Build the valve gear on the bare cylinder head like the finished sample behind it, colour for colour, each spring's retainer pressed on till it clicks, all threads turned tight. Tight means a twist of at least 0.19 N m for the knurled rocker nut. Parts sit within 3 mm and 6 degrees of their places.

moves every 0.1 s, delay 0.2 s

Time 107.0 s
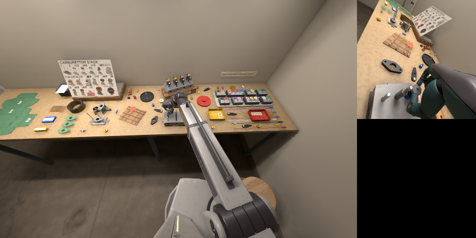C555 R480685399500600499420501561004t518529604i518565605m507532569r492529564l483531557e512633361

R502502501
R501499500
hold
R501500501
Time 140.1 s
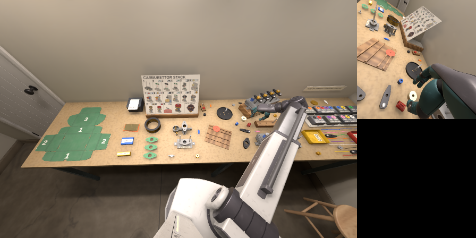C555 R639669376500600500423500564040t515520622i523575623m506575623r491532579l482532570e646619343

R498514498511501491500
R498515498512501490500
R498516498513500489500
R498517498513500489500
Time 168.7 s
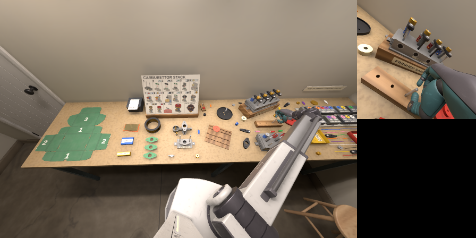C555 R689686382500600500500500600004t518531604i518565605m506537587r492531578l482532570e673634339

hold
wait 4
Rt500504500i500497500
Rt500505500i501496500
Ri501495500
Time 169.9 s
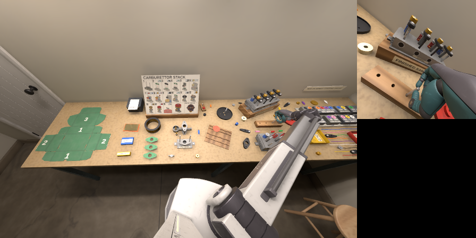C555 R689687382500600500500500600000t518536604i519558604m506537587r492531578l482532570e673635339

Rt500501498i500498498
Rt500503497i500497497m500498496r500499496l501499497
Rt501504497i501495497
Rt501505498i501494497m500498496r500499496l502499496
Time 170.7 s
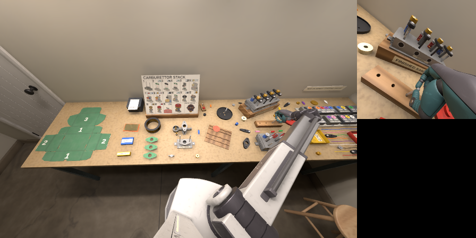C555 R689687382500600500500500600000t518538604i519555603m507534581r492530573l484531564e673635339

R500496500m500499496r500499496l500499496
R500490500m500499496r500499496
R500481501500501500500m500499496r500499496l500501498
R500472501500503500500m500500496r500500496
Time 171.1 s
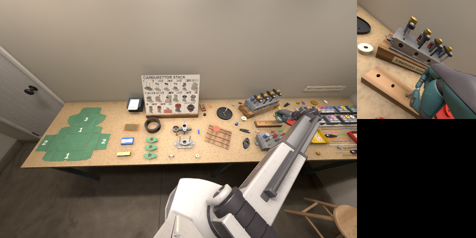C555 R689686382500600500500500600000t518538604i519555603m507532576r492529569l484530559e673634339

R500463496500506500500i501494496m500500497l500501499
R499454490499511500500
R498454480499514500500m500500498r500500497
R497460469500515500500
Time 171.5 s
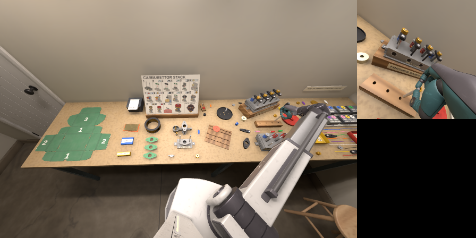C555 R689672381500600500508500600000t517538604i519555603m507532572r492528566l483531557e672624338

R500469459500515500500
R504481453500515500500
R511491451500515500500
R517499451499515500500
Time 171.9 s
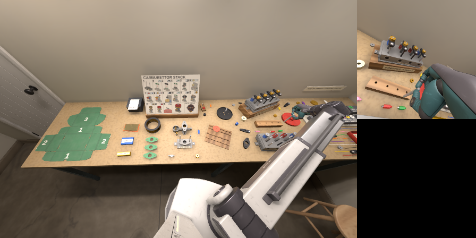C555 R689656366500600500530500595000t517538604i519555603m507532570r492528564l483531556e664609326

R523506453499515500500
R528514458499515500500
R528524465499515500500
R525534475499515500500
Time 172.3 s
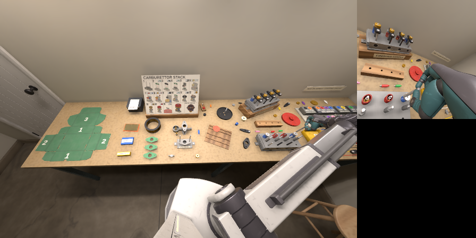C555 R697656344500600501552499586000t517538604i519555603m507532570r492528564l483531556e664608308

R518537484499513500500
R508533494499508500500
R502523499500504499500
R500510501500502499500
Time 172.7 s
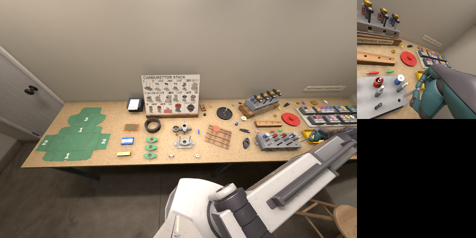C555 R706670334499600500568500573000t517538604i519555603m507532570r492528564l483531556e668618300

hold
hold
hold
hold
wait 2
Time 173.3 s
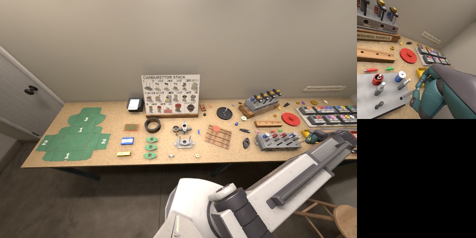C555 R706674334500600500570500572000t517538604i519555603m507532570r492528564l483531556e667623300

R499500500
R497501500
R495501499
R496501499
R498502500
R499504501
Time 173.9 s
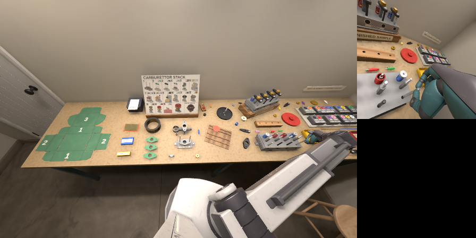C555 R705674333500600500570500572000t517538604i519555603m507532570r492528564l483531556e666624300

R500504501
R500503501
R500503501
R500503501
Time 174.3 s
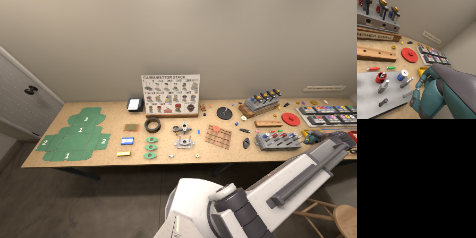C555 R705676333500600500570500572000t517538604i519555603m507532570r492528564l483531556e666625300

R500504501499500501500
R501505501
R501505502499500501500
R501504502
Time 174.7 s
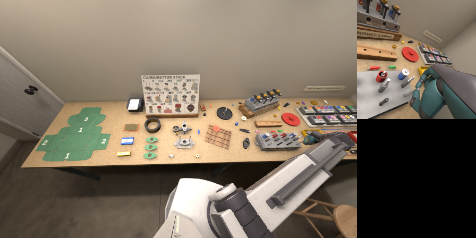C555 R705677333499600499570501572000t517538604i519555603m507532570r492528564l483531556e666626300

R501504501499500501500
R501505501
R501505501500500501500
R500505501500500501500
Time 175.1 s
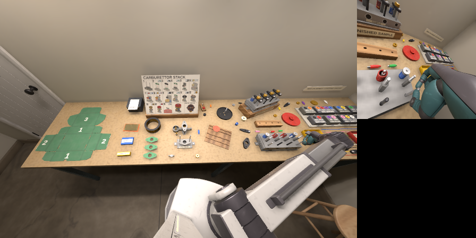C555 R705680333498600498570503572000t517538604i519555603m507532570r492528564l483531556e667627301

R500505501
R500505501
R500505501
R500505501
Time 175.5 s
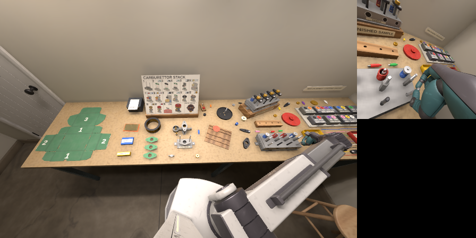C555 R705682333497600498570503572000t517538604i519555603m507532570r492528564l483531556e668629301

R500505501
R500505501
R500505501
R500504501
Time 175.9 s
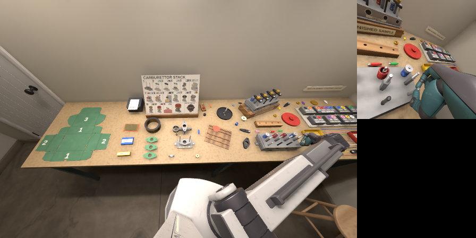C555 R705684333497600498570503572000t517538604i519555603m507532570r492528564l483531556e668631301

R500504501
hold
hold
hold
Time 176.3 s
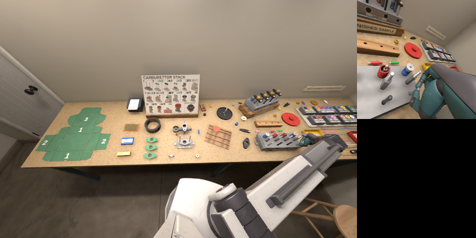C555 R705686334497600498570503572000t517538604i519555603m507532570r492528564l483531556e668632301

Rt501503498i501497498r500500499
Rt500501500i500499500r500500499
Rt500499500i500501500r499500500
Rr499500500
R500497500t500499500r500500499
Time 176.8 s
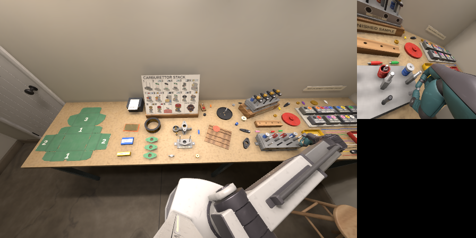C555 R705686334497600498570503572000t518538604i519556604m507532570r492528564l483531556e668633301

R500491501t500498500i500501500r500500499
R500480501t500495500i499504501
R500472501t499492500i498508501m500501507r500500504l500500506
R499480501t500496500i499506501r500502509l500500505
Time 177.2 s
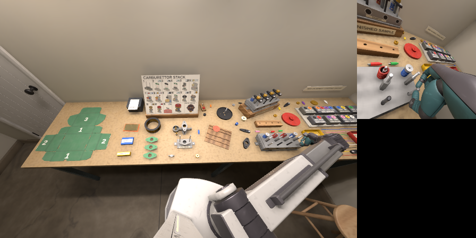C555 R705683334497600498570503572000t518536604i519558604m507532570r492528564l483531557e668631301

Rt500499500m500503511l500501509
R500500501t500502500r499501504l500500504
Rm499502505r499501505l499501507
Rt500501500i500499500m499501503r499501503l500501506
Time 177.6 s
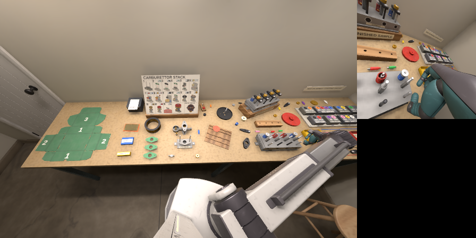C555 R705676334497600498570503572004t517530604i518565605m507534580r492530573l483531564e668624301

Rm500501503r500501503l500500504
Rm500501503l500501502
Rm500501503l500501502
hold
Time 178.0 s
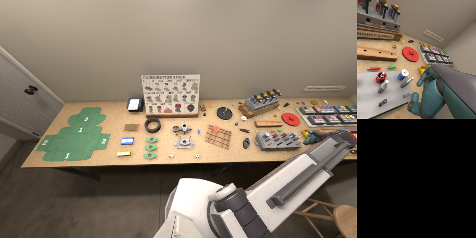C555 R705676333497600498570503572003t517532604i518564605m506536584r491531578l482532569e668624301

hold
hold
hold
hold
